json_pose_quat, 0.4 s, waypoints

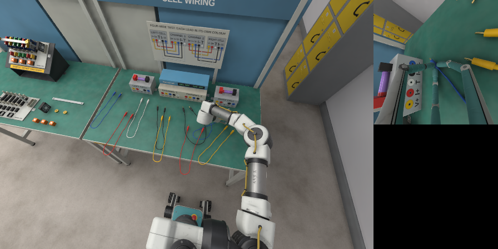R 783 -167 13, 55 -59 -59, -40 43 -81, 6, tips 0 -9 199, 9 4 199, -8 4 199. Base. Camera 127 9 986, 47 10 -88, 20 -98 0
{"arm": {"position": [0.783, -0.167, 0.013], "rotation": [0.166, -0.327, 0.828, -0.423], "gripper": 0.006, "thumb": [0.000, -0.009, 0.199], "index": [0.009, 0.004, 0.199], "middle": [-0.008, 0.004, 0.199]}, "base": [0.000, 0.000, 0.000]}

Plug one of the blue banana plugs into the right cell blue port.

{"arm": {"position": [0.783, -0.168, 0.031], "rotation": [0.165, -0.323, 0.830, -0.424], "gripper": 0.000, "thumb": [0.000, -0.008, 0.198], "index": [0.006, 0.004, 0.198], "middle": [-0.005, 0.003, 0.198]}, "base": [0.000, 0.001, 0.000]}
